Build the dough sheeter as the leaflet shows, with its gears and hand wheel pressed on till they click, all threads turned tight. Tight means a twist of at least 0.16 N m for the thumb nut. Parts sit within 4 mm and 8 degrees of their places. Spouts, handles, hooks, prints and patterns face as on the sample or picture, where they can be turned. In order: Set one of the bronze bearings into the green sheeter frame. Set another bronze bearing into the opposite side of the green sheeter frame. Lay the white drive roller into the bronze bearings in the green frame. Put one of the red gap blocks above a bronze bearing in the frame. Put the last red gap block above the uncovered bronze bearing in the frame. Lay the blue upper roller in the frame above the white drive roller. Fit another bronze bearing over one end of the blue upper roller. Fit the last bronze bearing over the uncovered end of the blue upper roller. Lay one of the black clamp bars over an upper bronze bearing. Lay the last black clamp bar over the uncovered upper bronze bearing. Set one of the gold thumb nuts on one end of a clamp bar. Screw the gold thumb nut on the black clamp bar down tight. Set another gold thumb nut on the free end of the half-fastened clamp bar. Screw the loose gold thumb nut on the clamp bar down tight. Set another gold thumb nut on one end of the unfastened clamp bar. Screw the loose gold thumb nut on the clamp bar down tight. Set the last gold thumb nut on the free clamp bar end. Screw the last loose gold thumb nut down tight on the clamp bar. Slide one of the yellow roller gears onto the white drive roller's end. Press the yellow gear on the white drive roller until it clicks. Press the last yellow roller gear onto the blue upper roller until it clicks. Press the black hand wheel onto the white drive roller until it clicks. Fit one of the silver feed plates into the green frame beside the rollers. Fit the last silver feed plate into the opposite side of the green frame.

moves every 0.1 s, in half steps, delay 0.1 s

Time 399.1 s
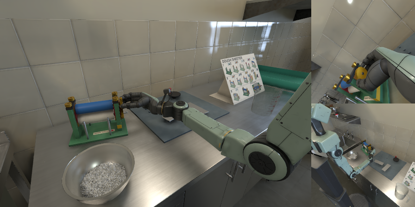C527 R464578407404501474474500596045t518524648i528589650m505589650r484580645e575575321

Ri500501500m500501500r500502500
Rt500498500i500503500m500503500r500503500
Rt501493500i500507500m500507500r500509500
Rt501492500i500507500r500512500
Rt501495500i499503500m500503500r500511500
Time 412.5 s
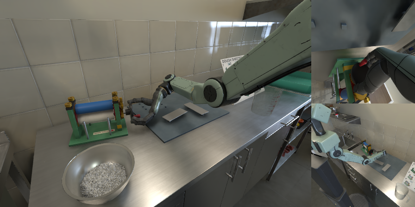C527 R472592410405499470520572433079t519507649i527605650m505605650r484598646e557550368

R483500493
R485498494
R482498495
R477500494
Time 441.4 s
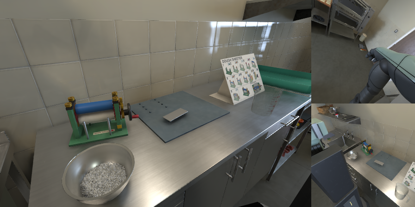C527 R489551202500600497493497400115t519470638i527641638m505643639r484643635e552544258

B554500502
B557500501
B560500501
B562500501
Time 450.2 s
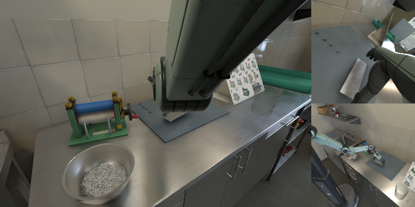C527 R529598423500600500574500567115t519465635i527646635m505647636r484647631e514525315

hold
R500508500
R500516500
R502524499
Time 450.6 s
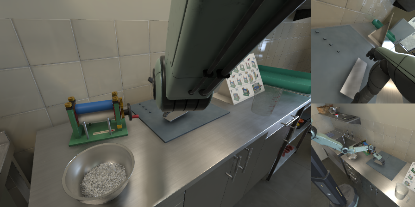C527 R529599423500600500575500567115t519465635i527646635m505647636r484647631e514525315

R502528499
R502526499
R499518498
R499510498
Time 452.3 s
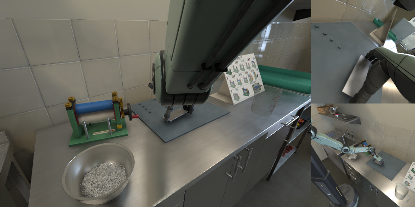C527 R529606423500600500574500567115t520475641i527634643m506634644r484632643e514523317

Rt501538508i499476508m500484505r500496502
Rt501539507r500495502
hold
Rt500535507i500477507
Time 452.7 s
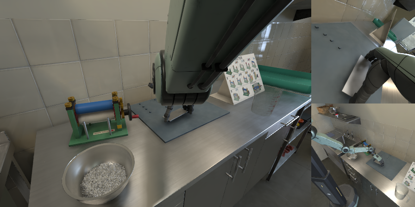C527 R529605423500600500574500567115t520476642i527634644m505634646r484628644e514523317

Rt499529506i500478506m500485502
R500498500t498526505i500479506m500486502
R500492500t498523505i500480506
R500484500t498522505i500481506m500486503
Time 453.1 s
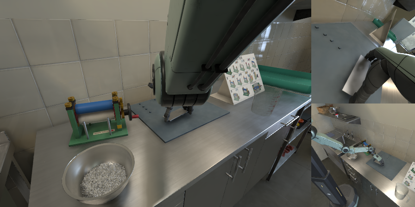C527 R529605423500600500574500567115t521478642i527636644m505636646r484627645e514523317

R500478500t498520505
R500480500i500482506m500487503
R502484499t497519504
Rt497518504i500483505
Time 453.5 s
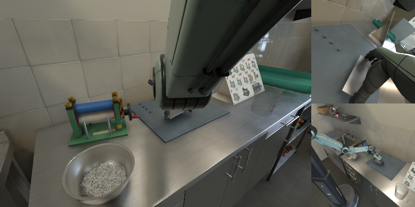C527 R529601423500600500574500567115t520477642i528636644m505635646r484627645e514524316

R500498500t497516503i499484505m501488502
Rt498515503
Rt498514503
R499496498m500487502
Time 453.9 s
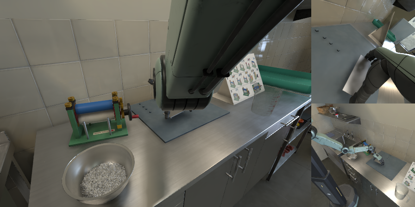C527 R530601423500600500574500567115t520478642i527636643m506636646r484627645e514524316

R500490497t498515503
R498484491
R496484473
R490488449
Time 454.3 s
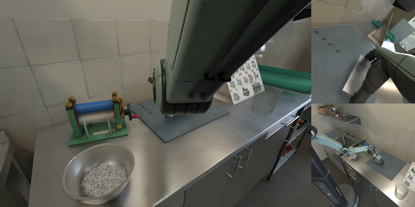C527 R529598422500600500574500567115t520478642i527636643m506636646r484627645e514526314

R485492430500502500500t497516504i500482506
R481494420498504501500
R465492418500504503500
R440484420501506504500t498517504
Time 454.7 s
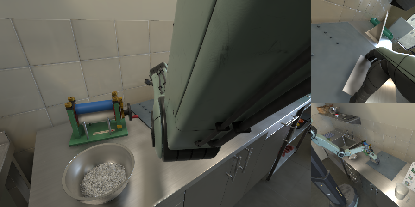C527 R526596406499600500576500565115t519477642i528636644m506636646r484627645e513537299

R416476431502510506500
R400472450505512509500
R393472460506514511500t499516504
R393472460505516509500
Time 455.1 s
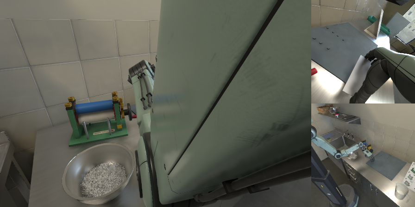C527 R507591393494600505581502559115t519477642i528636644m506636646r484627645e508544286

R394470457505516509500
R396470451506514511500
R399470442506514511500
R403470437507516512500
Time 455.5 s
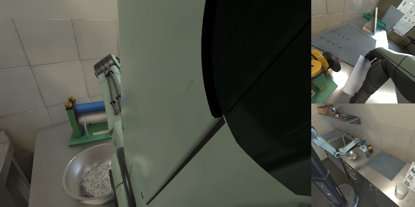C527 R484585383488599511587505550115t519477642i528636644m506636646r484627645e501545281

R406470435507518512500
R408470431506518511500
R410478449499516506500t500515503i499483505
R409490483490512498500
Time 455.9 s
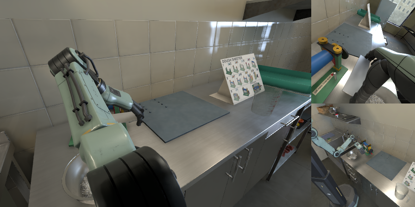C527 R463578369483597519592509538115t519477642i528636644m506636646r484627645e495546276

R409498512484510493500
R429498527481506489500t499516504i499482506
R452494533483502488500t498518504i499481506m500486503
R467492532483500488500t498519504i499480506
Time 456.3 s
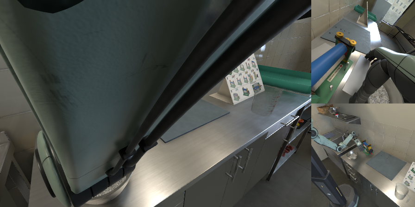C527 R447578371491599509595506531115t520478642i527636643m506636646r484627645e481537286

R468490531484500490500
R471494528487502490500
R474500529491502489500
R479506528494500492500
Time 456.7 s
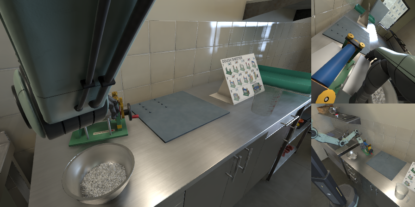C527 R441577377500600497596501529115t520478642i527636643m506636646r484627645e470523299

R487510519497500497500
R496512508503500500500
R501508502t497518504
hold
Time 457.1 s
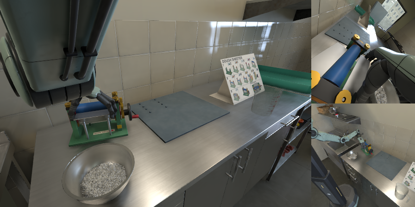C527 R438579381503600496596498529115t520478642i527636643m506636646r484627645e465514305

hold
hold
hold
R500500503503500500500
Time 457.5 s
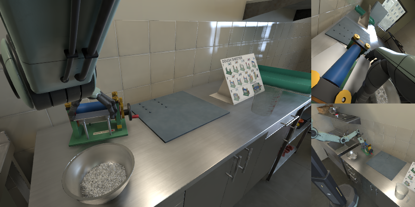C527 R438579381503600496596498529115t520478642i527636643m506636646r484627645e465515305

R498500504506500501500
R498504507507500502500
R498508507507498502500
R500514503t497517503i500481506m501487502
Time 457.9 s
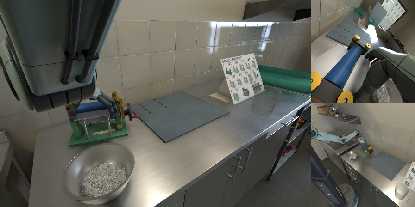C527 R438580382502600500596498529115t520478642i527636643m506636646r484627645e465516304

R500518500503500500500
R500518500
R500518500
R500516500t497518504i499479506m500485503
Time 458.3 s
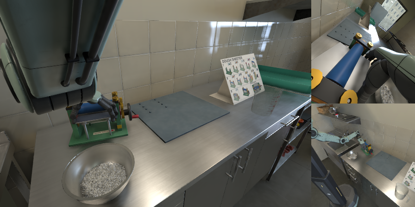C527 R438584382502600502596498529115t519478642i528636643m506636645r484627645e465516304

R500512500
R500506500
Rt499520505
R500500500
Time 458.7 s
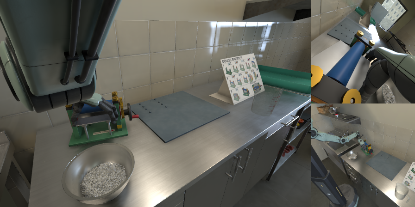C527 R438586382502600502596498529115t518477642i527636643m506636646r484627645e465516304

hold
Rt504516505i500485505m500490502
Rt498505502i500495502m500497501
Rt499500500i500501500m500501500
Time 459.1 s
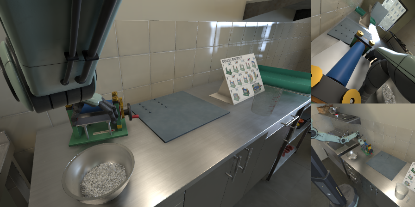C527 R438586382501600502596498529115t520477642i527635644m506635646r484627645e465516304

R498502501499500498500t498500499i500501499m500501499r500501499
Rt499500499m500501499r500502499
R500500500t498499499i500500499
Rt504497498i500502498m500503498r500504498
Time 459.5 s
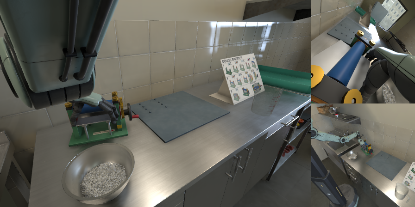C527 R438587382502600501596498529115t518475641i527638642m506638645r484628644e464515305

Rt508493495i500506495m500507493r500509495
Rt502494495i500505496m500506494r500513492
Rt497497498i500502498m500502497r500510494
Rt495497499r500506496
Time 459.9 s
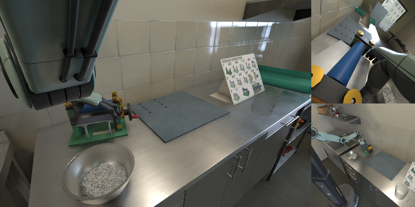C527 R438587382502600502596498529115t523473638i527643638m505644639r484639638e465515304

hold
Rr500501499
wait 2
R500490500
R500480500t500498499i500502499m500501499r500502498
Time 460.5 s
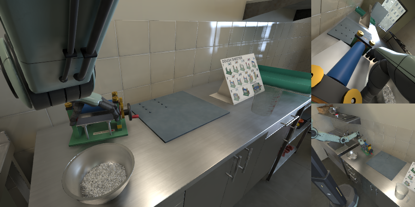C527 R438586382502600502596498529115t519470638i527642638m505643639r484642635e465515304

R502464499t500494497i500505496m500505496r500506495
R499452498501500502500t501493494i500508493m500508493r500509493
R487450490509500505500t500490490i500510490m500511490r500511490
R478452482518498509500t500492491i500509491m500509491r500508492
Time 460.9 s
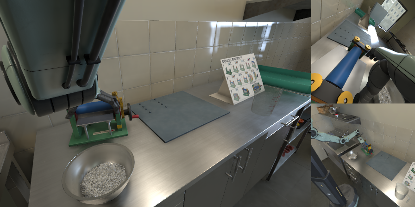C527 R438578382501600503596498529115t519463633i527648633m505649634r484650629e466517303

R474454475523498512500
R476458468524500514500r500502498
R479462461525500515500i500501500
R481464461525500518500
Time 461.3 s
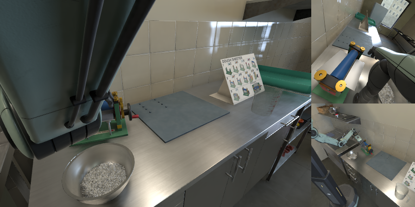C527 R432568377491598520595503530115t519457626i527655626m505656627r484656623e468526294

R488460456525500518500
R494456448524500520500
R500454446525500521500
R503456449521500519500
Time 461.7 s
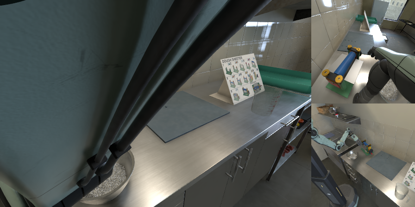C527 R429558367477590538594511532115t519456626i527656626m505656627r484656623e474536282

R508460455517500517500
R508472468512500511500
R503484482508500507500
R501494494
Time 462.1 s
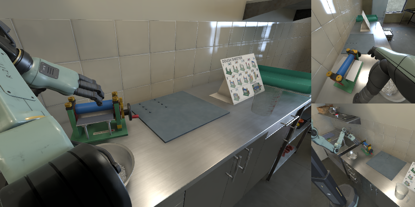C527 R430550359467581548593517534115t519456626i527656626m505656627r484656623e480542273

hold
R500500500
hold
hold
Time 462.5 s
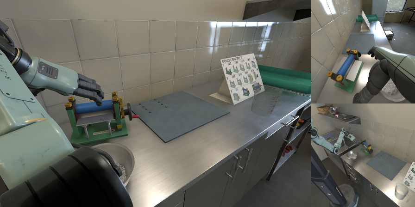C527 R430549359467581549592518534115t519456626i527656626m505656627r484656623e481543272

hold
hold
hold
hold
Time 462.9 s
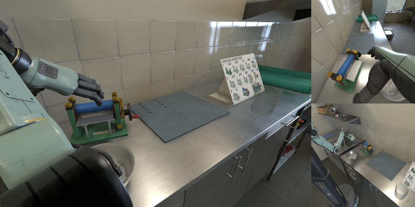C527 R430549359467581549592518534115t519456626i527656626m505656627r484656623e481543272

hold
hold
hold
hold
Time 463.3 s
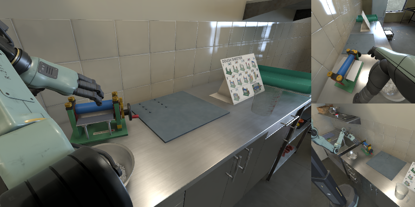C527 R430549359467581549592518534115t519456626i527656626m505656627r484656623e481543272

done
